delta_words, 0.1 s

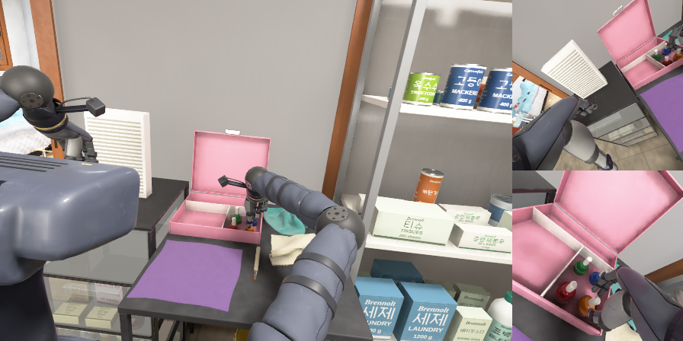R 24 483 858, 0 100 0, 7 0 100, 28, tips 15 25 124, 24 69 125, 7 69 126, -10 40 64, -22 40 58. L -379 258 611, 0 100 0, 7 0 -100, 96, tips 15 12 123, 21 -106 124, 4 -106 125, -13 -107 122, -28 -104 102. Base. Camera 545, 3 33 94, 100 -9 0

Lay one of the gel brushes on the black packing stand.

R up 6 close 2t500503500i499499500m500497499r500500501l501499501
